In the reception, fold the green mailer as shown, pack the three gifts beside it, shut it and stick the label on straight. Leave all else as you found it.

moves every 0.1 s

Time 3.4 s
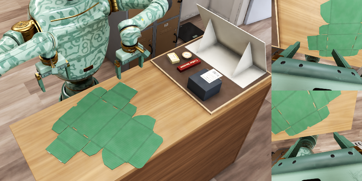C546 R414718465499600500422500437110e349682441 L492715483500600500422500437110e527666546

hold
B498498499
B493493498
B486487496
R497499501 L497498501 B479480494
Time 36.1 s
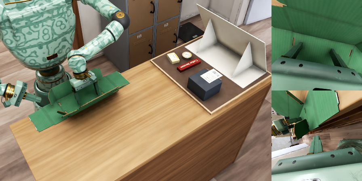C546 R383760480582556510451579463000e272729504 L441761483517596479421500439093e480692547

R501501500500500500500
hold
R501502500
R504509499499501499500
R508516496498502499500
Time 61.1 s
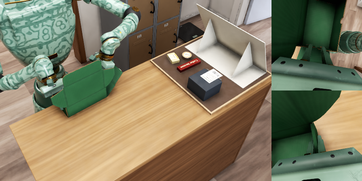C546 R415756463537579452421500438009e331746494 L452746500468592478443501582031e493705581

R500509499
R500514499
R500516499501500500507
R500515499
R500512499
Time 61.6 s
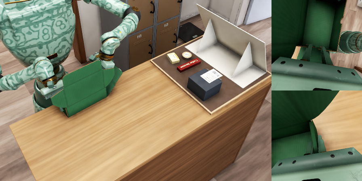C546 R415759463537580453421500438010e330746494 L452746500469592477443501582031e493705580

R500512499
R501513498
R501514498
hold
R501513498499500499500
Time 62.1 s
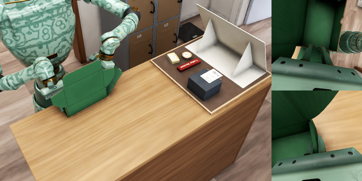C546 R415759464536581454421500439010e330746494 L452746500469592477443501582031e493705580

R501513498
hold
hold
hold
R501510498 L500500500
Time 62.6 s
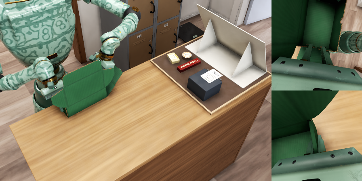C546 R415759464536581454421500439009e331746494 L452746500469592478443501582031e493705580

R501507498 L501490501502499500495
R501506498 L504480506503490499500
L509475512505480499492
L514477516506474499500
L516481516506471500494
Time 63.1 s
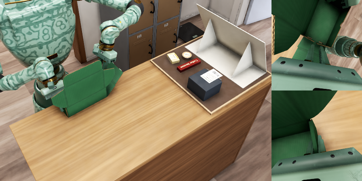C546 R415759464536581454421500438009e331746494 L456736506477594476421496561011e497697584

L517485516506470503500
L518489516506471507500
L519494515504472511500
L520498513503473514496
L519500512502474517500
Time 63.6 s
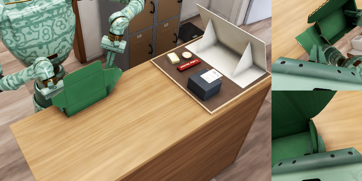C546 R415759464536581454421500438009e330746494 L465731513475593472404479516005e499691598

L520501511501474518500
L520502511500475517500
L520502511500475517495
L520504511500475518500
L520506510499476518500
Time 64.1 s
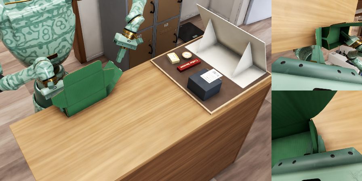C546 R415759464536581454421500438009e330746494 L477733520461581455422445468000e498689616

L519515507496479519500
L519526502493481519500
L516539493489487517500
L509546484487492513500
L492532477491496507500
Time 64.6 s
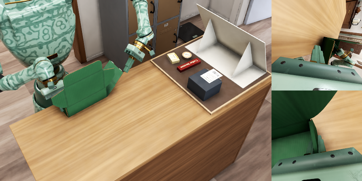C546 R415759464536581454421500438009e330746494 L484750517454558433453420463000e494695623

L476509473
L472493475500500498500
L476485479502500497510
L479482483502500496507
L479482484501498496519
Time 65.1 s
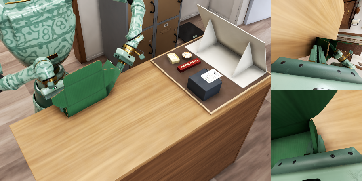C546 R415759464536581454421500438009e330746494 L471745506457561433450422462004e496698615

L478486483499495495500
L476492482496492494533
L475497481495491492500
L475501481496491490500
L480505484499490486500
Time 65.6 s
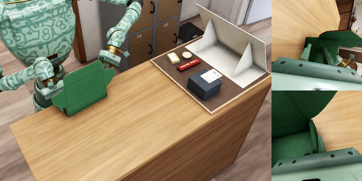C546 R415759464537581454422500438009e330746494 L458742497477562425444429458038e496701607

L485508487501491482500
L489510490505493478500
L494511493510494474500
L498511496515496474500e492507451
L499512497518499475495
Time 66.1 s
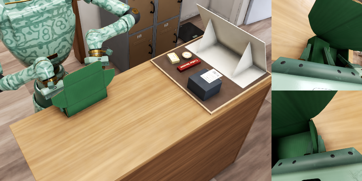C546 R415759464536581454421500439009e331746494 L454746493515575435426466443039e492711588

L501514498518500477500
L501516499516501480496
L502519500512501486500
L501521500508500493497
L502520501504500497500
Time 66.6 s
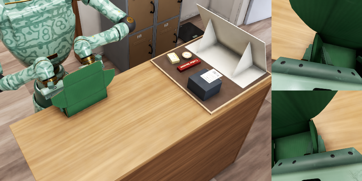C546 R415759463536581454421500439009e331746494 L454753493537579451421499439030e486713572

L501518501502501500494
L503512501501501501496
L502508501502500501492
L504505502
L505504503502500500490
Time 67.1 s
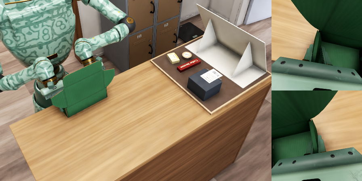C546 R415759463536581454421500439009e331746494 L455755494536579451421499439025e486714573

L505503503502500500490
L506503504503500499490
L506502504503500498490
L506502503503500498490
L506503502502500499491
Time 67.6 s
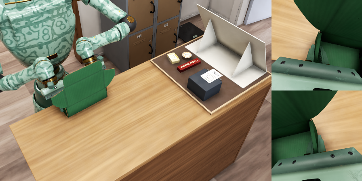C546 R415759464536581454421500438009e331746494 L456755495536579451421498439016e487713574

L505503502502500499492
L504504502502500498493
L503504501502500499495
L503504501502500499495
L503504501502501500495
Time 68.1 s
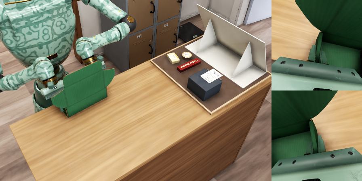C546 R415759464536581454421500439009e331746494 L456755495537579451421499439009e487713574

hold
hold
hold
L502504500501501501507
L502509500
L502514501
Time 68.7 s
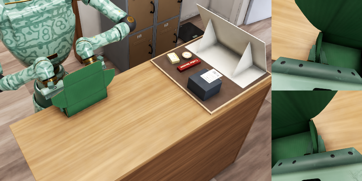C546 R415759464536581454421500439009e331746494 L457755495537579451421500439010e487714574

L502517501501500501507
L502516501
hold
L502512500
L502513500500501500500
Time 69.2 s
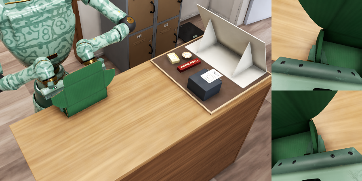C546 R415759464536581454421500439009e331746494 L456758495537580452421500439010e486715575

L502513500
L503514500
L503514500
hold
hold
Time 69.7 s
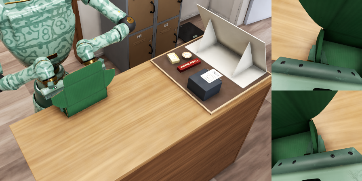C546 R415759464536581454421500439009e331746494 L456758495536581453421500439010e486715575

L503514499
hold
R501505498 L503511500
R501501498 L502506500
R501497499 L501501500
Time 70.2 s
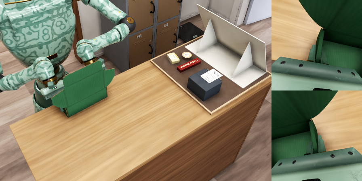C546 R415759464536581454421500439009e331746494 L456758495536581453421500439010e486715575

R501494499 L501495500
R500494500 L500494501
R500496500
L500499501
hold
